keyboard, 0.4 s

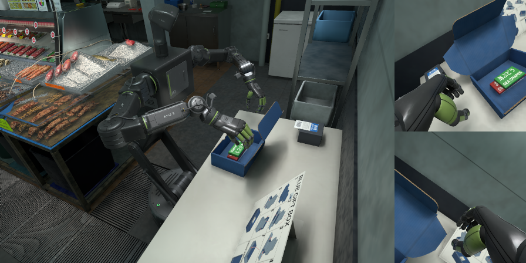R 128 589 702, 36 93 -7, 85 -36 -38, 30, tips 15 24 124, 21 69 126, 4 70 125, -12 70 122, -28 72 110. L 251 711 1120, -20 96 -18, -74 -3 67, 35, tips 15 -21 125, 21 -72 125, 5 -71 125, -13 -73 122, -27 -75 109. Base. Camera 870, -4 60 80, 100 7 0

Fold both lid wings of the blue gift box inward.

R> d6 f25 s11 i12 q2 j10 x1 L> d51 r15 s12 i2 e1 j7 x1
